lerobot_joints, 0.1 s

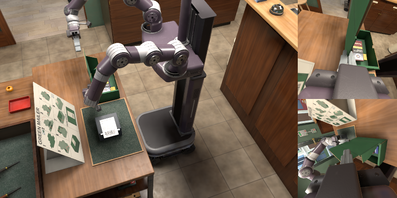R joints 14 45 -1 93 -122 -70 136, 523 -122 258, 7 81 -58, -5 -58 -81, 0. L joints 8 70 -10 91 -119 -69 33, 498 67 124, -11 -84 -54, -99 10 4, 6. Torso joints 797. Base. Camera 521 1119 1270, -20 -59 -78, -95 32 0
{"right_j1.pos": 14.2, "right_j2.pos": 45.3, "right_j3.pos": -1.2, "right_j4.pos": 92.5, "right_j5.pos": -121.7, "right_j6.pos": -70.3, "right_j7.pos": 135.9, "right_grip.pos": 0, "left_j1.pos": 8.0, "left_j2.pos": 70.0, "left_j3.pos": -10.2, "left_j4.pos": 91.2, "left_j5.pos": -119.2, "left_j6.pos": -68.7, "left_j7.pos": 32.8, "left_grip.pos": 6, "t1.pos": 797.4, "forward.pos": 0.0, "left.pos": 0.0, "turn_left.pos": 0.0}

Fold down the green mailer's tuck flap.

{"right_j1.pos": 6.9, "right_j2.pos": 43.1, "right_j3.pos": -1.7, "right_j4.pos": 92.9, "right_j5.pos": -121.0, "right_j6.pos": -66.2, "right_j7.pos": 141.4, "right_grip.pos": 0, "left_j1.pos": 7.9, "left_j2.pos": 70.1, "left_j3.pos": -10.1, "left_j4.pos": 91.3, "left_j5.pos": -119.0, "left_j6.pos": -68.0, "left_j7.pos": 32.7, "left_grip.pos": 5, "t1.pos": 797.0, "forward.pos": 0.0, "left.pos": 0.1, "turn_left.pos": 0.0}
